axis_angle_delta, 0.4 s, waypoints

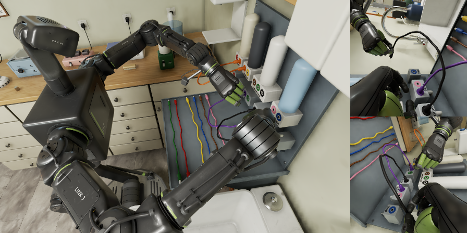R 616 -244 228, 62 0 -79, 0 100 0, 0, tips 17 38 106, 19 53 108, 7 45 63, -10 43 56, -22 41 51. L 609 -49 200, 69 -8 -72, 0 99 -12, 7, tips 17 -32 106, 18 -63 108, 6 -44 74, -10 -40 66, -21 -39 59. Base. Camera 363 -544 676, 2 70 -72, 99 -12 -9

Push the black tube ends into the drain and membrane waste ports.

right position: -0.2 7.1 0.4; rotation: -0.14 0.82 0.56 0.9; thumb: 0.3 1.9 -1.3; index: 0.4 -1.8 -1.4; middle: 0.0 0.0 0.0; ring: 0.0 0.0 0.0; little: 0.1 -0.1 0.1
left position: -1.1 4.2 6.5; rotation: -0.71 0.69 0.13 3.5; thumb: 0.0 0.0 0.0; index: 0.0 0.0 0.0; middle: 0.0 0.0 0.0; ring: 0.0 0.0 -0.1; little: 0.1 0.0 0.0
base: 0.0 0.0 0.0
